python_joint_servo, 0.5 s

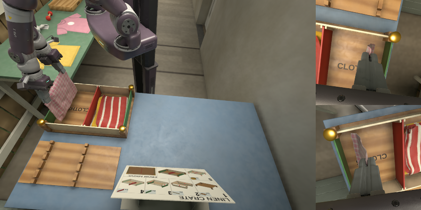R joints -26 41 14 102 17 29 -40, 387 7 1048, -13 10 -99, -76 63 16, 2. L joints -11 36 31 85 -38 24 -84, 507 157 1040, 18 22 -96, 77 -64 0, 2. Torso joints 896. Base. Camera 343 782 1644, -37 -42 -83, -81 59 6
right.servo_j([-0.456, 0.715, 0.237, 1.774, 0.299, 0.509, -0.693])
right.gripper.move(0.002)
left.servo_j([-0.199, 0.629, 0.541, 1.481, -0.659, 0.428, -1.469])
left.gripper.move(0.002)
torso.move(0.896)
base.move(0.000, 0.000, 0.000)

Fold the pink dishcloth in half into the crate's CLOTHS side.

right.servo_j([-0.396, 0.689, 0.198, 1.753, 0.194, 0.582, -0.651])
right.gripper.move(0.000)
left.servo_j([-0.233, 0.683, 0.433, 1.410, -0.526, 0.541, -1.588])
left.gripper.move(0.000)
